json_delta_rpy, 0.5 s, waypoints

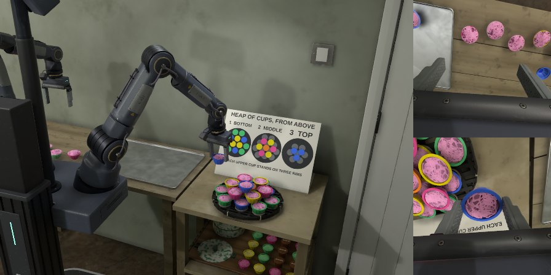R 376 -520 903, 17 -4 -99, 26 96 0, 59. L 411 251 1031, 0 0 -100, 0 100 0, 110. Base. Camera -1058 -902 1644, 87 27 -41, 30 -95 2

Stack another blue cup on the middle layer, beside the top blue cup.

{"right": {"position": {"x": -32.1, "y": -98.2, "z": -3.8}, "rotation": {"roll": 0.0, "pitch": 0.0, "yaw": -3.3}, "grip": 0.50}, "left": {"position": {"x": -0.2, "y": 0.4, "z": 0.0}, "rotation": {"roll": 0.0, "pitch": -0.1, "yaw": 0.0}}, "base": {"forward": 0.3, "left": 0.2, "turn_left": 0.0}}
